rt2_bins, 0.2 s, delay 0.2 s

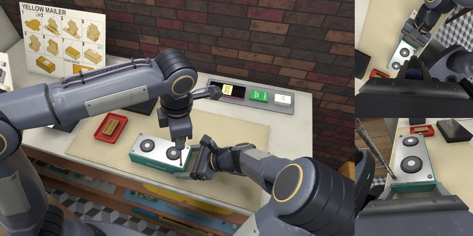R 412 -37 826, -3 81 -58, 100 4 0, 90. L 380 -44 1020, 0 0 -100, -86 -51 0, 29. Base. Camera 69 -184 1542, 56 25 -79, 37 -93 -4

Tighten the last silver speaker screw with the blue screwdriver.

0 128 128 128 128 128 128 70 128 127 128 128 128 46 255 128 128 128
